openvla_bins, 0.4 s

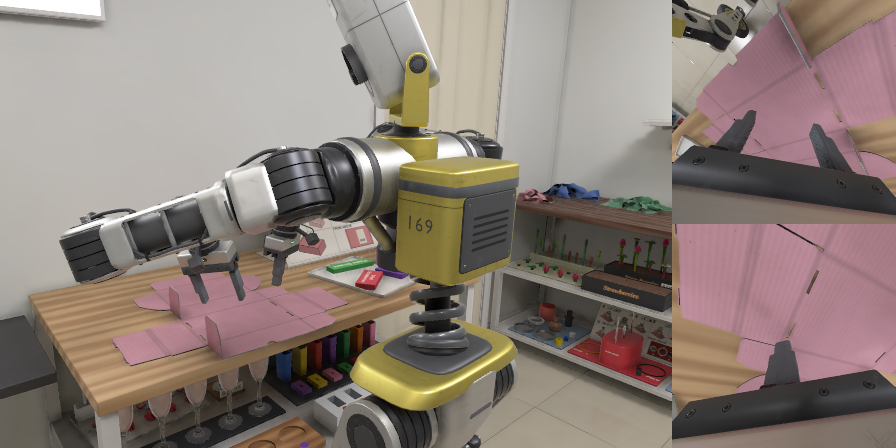R -148 142 1287, -17 96 21, -32 14 -94, 0. L -246 154 1110, 20 87 45, -97 11 23, 76. Base. Camera 505, 1 -97 -24

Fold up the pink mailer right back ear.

137 126 164 125 184 125 0 139 137 152 146 178 144 175 128 128 128
